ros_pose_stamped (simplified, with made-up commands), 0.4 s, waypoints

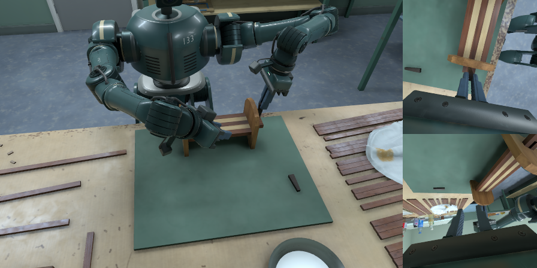R 518 99 203, -39 66 -64, -86 -51 0, 28. L 367 262 146, 0 -21 -98, -100 -1 0, 8. Base. Camera 1035 -25 735, -69 10 -72, 14 99 0
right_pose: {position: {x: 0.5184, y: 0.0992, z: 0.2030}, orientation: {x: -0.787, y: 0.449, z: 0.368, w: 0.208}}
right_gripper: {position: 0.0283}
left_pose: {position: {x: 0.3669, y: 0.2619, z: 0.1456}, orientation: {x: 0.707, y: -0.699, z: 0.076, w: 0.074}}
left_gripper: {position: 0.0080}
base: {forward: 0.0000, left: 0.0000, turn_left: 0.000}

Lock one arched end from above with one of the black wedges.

right_pose: {position: {x: 0.5184, y: 0.0991, z: 0.2029}, orientation: {x: -0.787, y: 0.449, z: 0.368, w: 0.208}}
left_pose: {position: {x: 0.3674, y: 0.2575, z: 0.1368}, orientation: {x: 0.707, y: -0.699, z: 0.074, w: 0.073}}
left_gripper: {position: 0.0004}
